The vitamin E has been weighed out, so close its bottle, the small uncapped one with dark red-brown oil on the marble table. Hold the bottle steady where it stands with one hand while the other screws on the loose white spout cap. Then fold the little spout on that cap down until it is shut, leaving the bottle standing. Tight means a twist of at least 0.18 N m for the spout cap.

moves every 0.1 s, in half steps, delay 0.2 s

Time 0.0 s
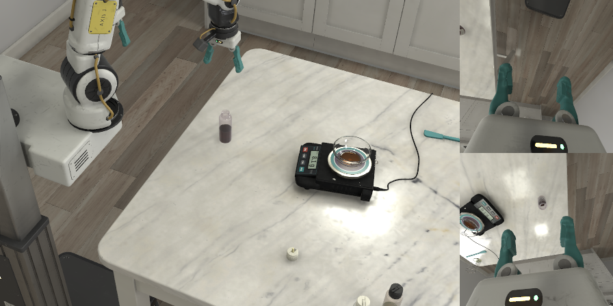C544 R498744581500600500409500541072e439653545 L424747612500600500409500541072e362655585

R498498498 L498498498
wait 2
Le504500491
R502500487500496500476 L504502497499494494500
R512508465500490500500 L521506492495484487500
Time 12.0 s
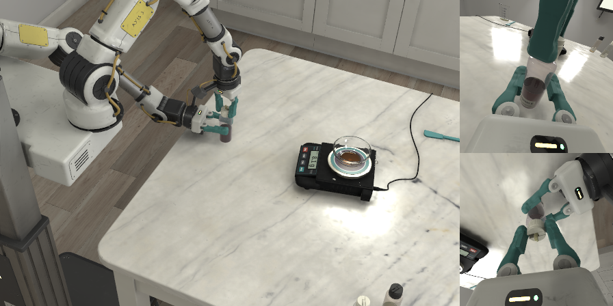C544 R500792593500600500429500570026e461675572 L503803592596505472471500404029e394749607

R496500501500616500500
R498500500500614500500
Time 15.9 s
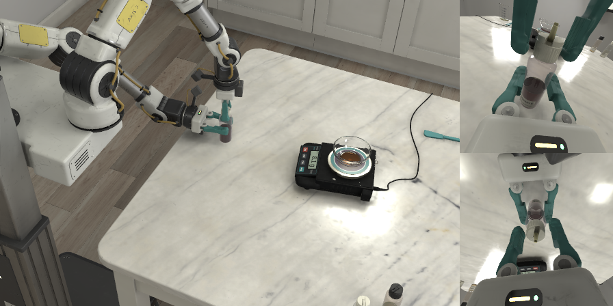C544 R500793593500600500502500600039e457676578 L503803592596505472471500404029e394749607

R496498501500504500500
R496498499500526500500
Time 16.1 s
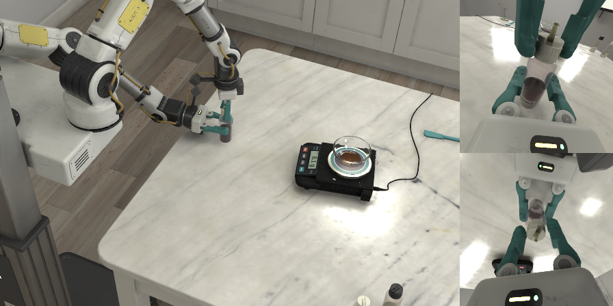C544 R500793593500600500484500599027e458676577 L503803592596505472472500404029e394749607

R496498499500556500500
R496498499500588500490
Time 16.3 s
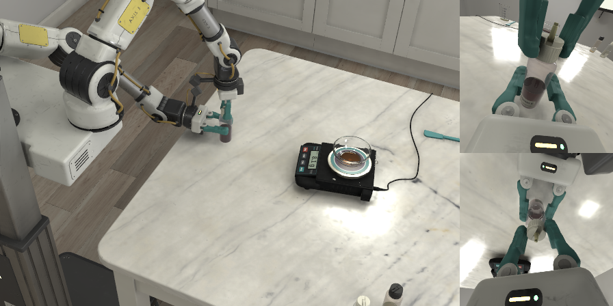C544 R500793593500600500484500599026e458676577 L503803592596505472472500404029e394749607

R496498501500612500500
R496498501500618500500
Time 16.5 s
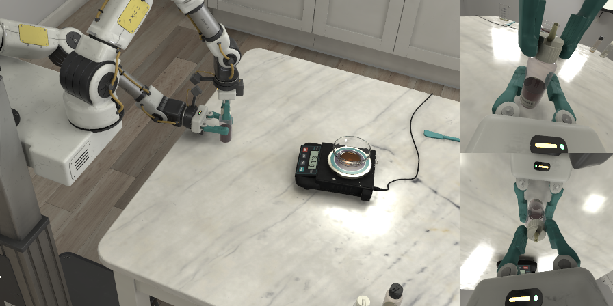C544 R500793593500600500499500600026e457676578 L503803592596505471471500404029e394749607

R496498501500620500500
R498498498500620500500
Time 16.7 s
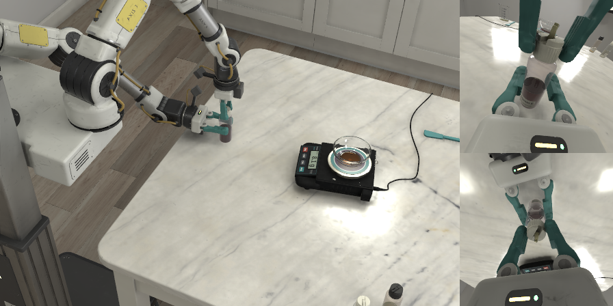C544 R500793593500600500536500593026e455677580 L503803592596504471471500404029e394749607

R498498500500620500500
R498498500500620500500
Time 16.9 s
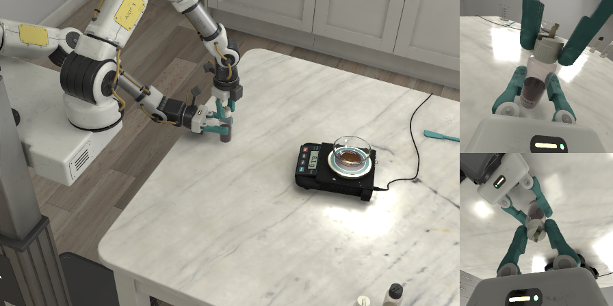C544 R500793593500600500570500572026e453678583 L503803592596505471471500404029e394749607

R496498501500618498500
R496498501500616498500
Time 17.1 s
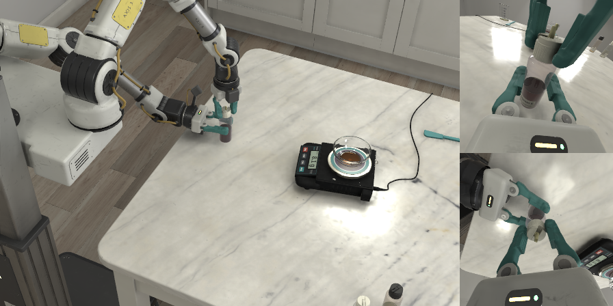C544 R500793593499600500593501538026e451680585 L503803592596505471471500404029e394749607

R498498500500598500500e480520522
R498498500502574500500
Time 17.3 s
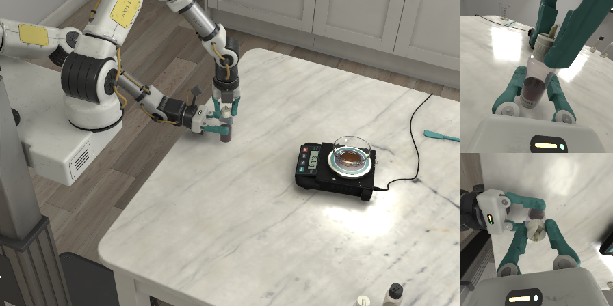C544 R500793593500600500600500498026e448682588 L503803592596505471471500404029e394749607

R498498498500544500500
R497498496500522500500
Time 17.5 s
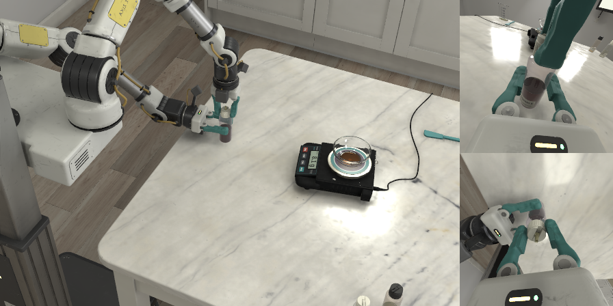C544 R500793593500600500596500471027e446683590 L503803592596505471471500404029e394749607

hold
R498498498
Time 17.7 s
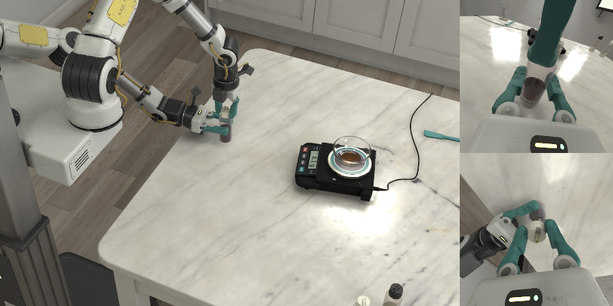C544 R500793593500600500586500449026e445684591 L503803592595505471471500404029e394749607

hold
R498498498500502500513
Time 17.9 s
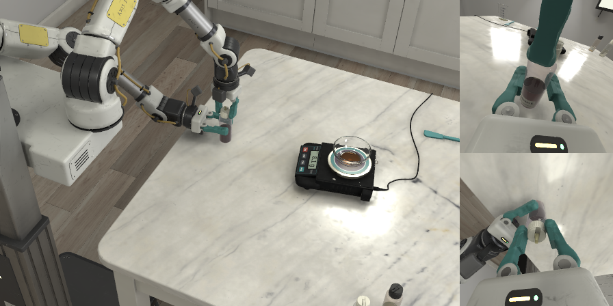C544 R500793593500600500584500446026e445684591 L503803592595505471470501404029e394749607

hold
hold
hold
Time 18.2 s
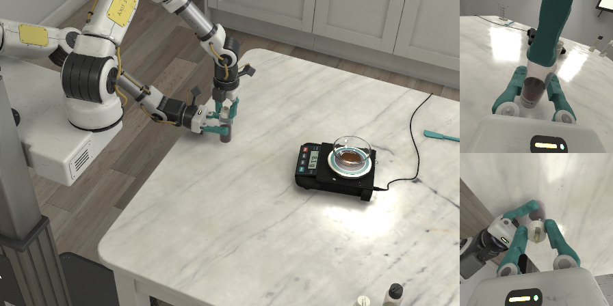C544 R500793593500600500584500446026e445684591 L503803592595505471471500404029e394749607

hold
R498498498500500498500
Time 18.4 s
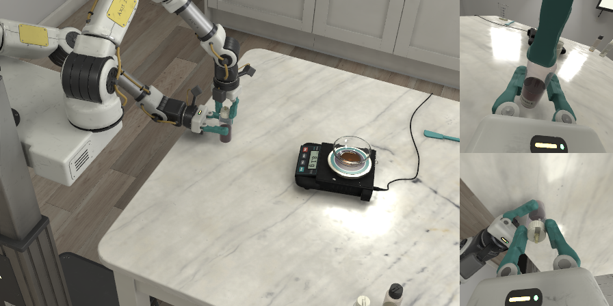C544 R500793593500600500584500446034e445684591 L503803592596505471471500404029e394749607

R496494499
R496476499
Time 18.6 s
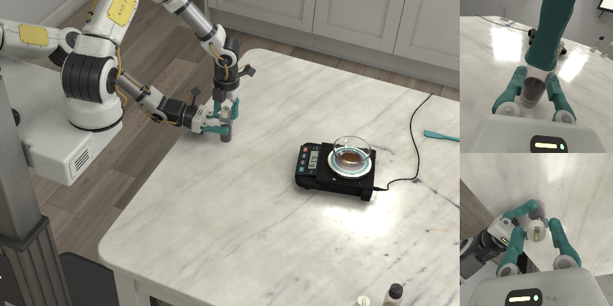C544 R500793593500600500584500445039e445684591 L503803592596505472472500404029e394749607

R495460495
R495464483
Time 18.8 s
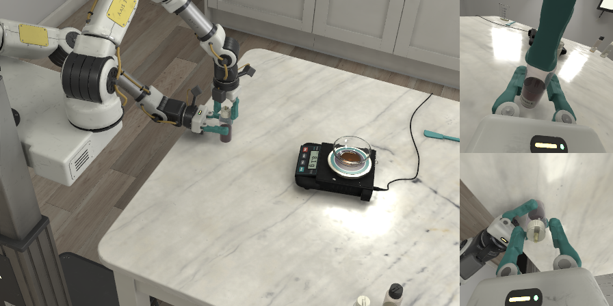C544 R500793593500600500584500445039e445684591 L503803592596505472472500404029e394749607

R494480471
R499492464
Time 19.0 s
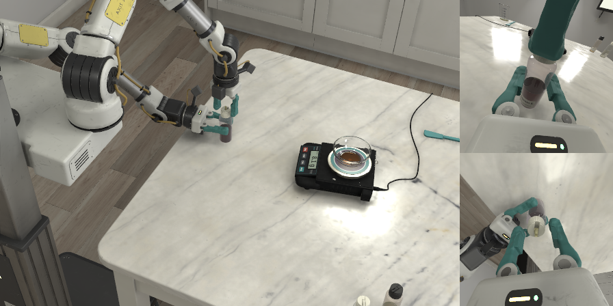C544 R500789593500600500584500445039e443682590 L503803592596505472471500404029e394749607

R508498468
R515500485
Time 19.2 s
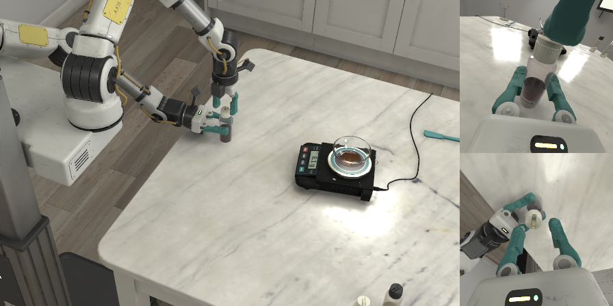C544 R499787590501600500584500445039e443680588 L503803592596505471471500404029e394749607

R521502504
R521502514
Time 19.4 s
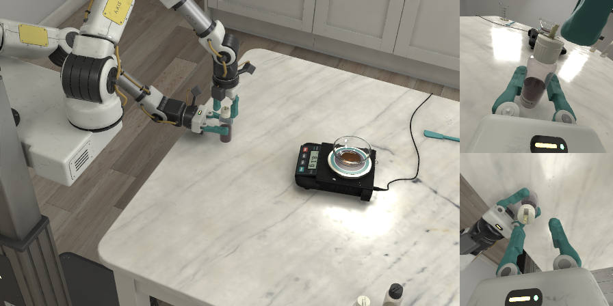C544 R500787587500600500584500445039e444679587 L503803592596505472471500404029e394749607

R519500515
R519500513500500500500
